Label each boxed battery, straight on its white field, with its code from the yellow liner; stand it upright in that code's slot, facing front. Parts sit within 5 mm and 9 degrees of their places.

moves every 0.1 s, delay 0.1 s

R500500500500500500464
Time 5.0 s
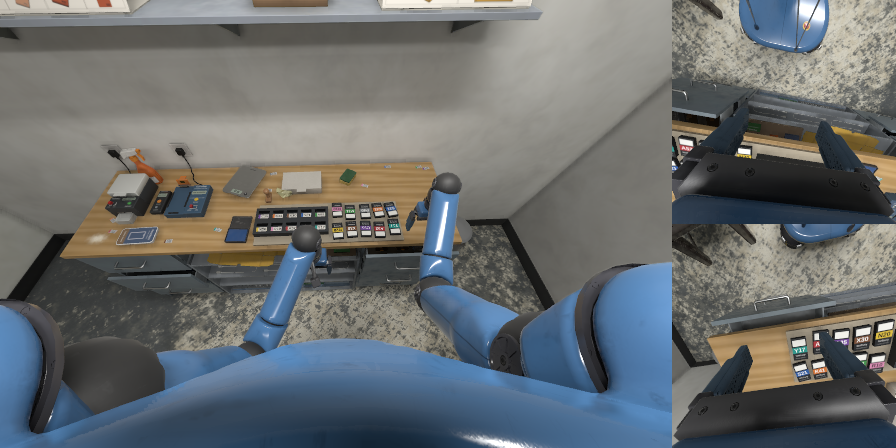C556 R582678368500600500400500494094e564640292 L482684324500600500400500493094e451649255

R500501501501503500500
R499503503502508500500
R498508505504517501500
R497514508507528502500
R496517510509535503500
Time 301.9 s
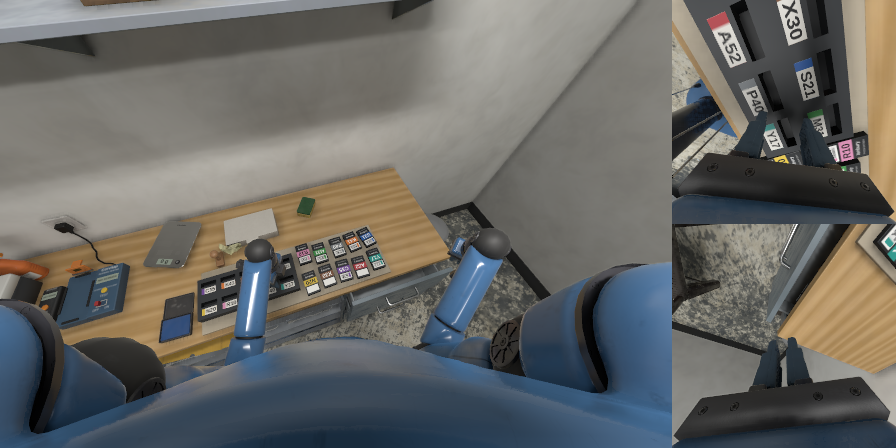C556 R602670332515595526414500551013e556649255 L447699323500600500517499599047e448649241

L445500471500472501500
L445500470500472501500
L445500470499472501500
L445500471499472501500
L444501471499472501500
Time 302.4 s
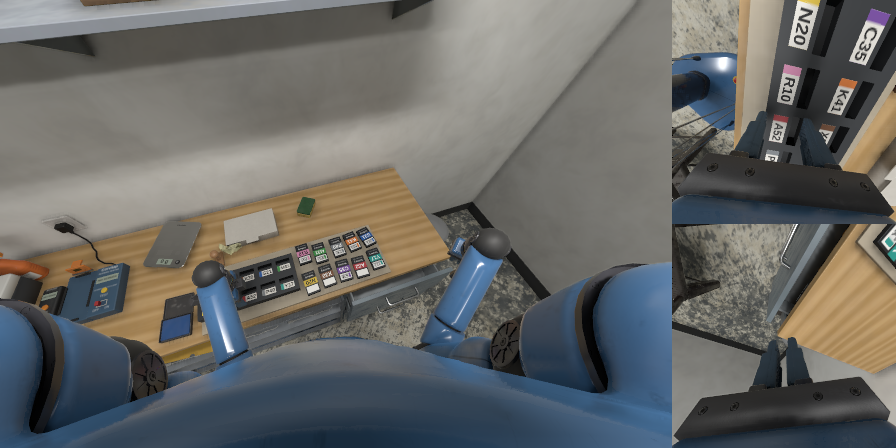C556 R602670332515595526414500551013e556649255 L415699304501600500459500591047e454648235

L444501470499472501500
L444500470499472501500
L444500470499472501500
L444500470500472501500
L444500470500472501500
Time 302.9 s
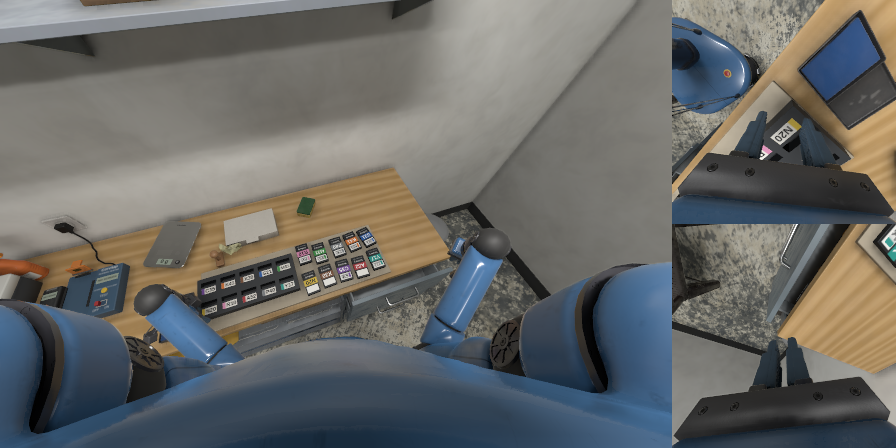C556 R602670332515595526414500551013e556649255 L385699287501600500418501557047e451649243

L444499470499472501500
L444499470499472501500
L444500470499472500500
L444500471499472500500
L445499471499473501500
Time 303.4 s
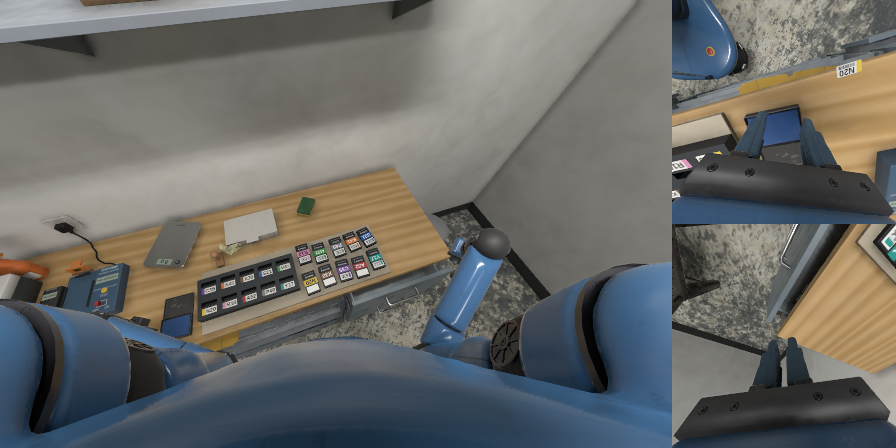C556 R602670332515595526414500551013e556649255 L355699270501600501400501507047e432648250

L450500473500475501500
L464509481500482501500
L480518490499490501500
L491518496
L498512499500499500500
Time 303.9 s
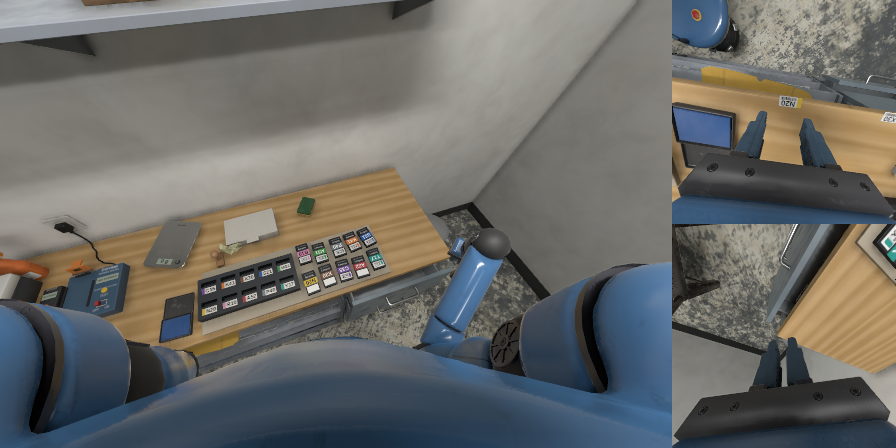C556 R602670332515595526414500551013e557649255 L334703258500600500405500468047e413642250

L500506500
hold
hold
L501501495
L503503490
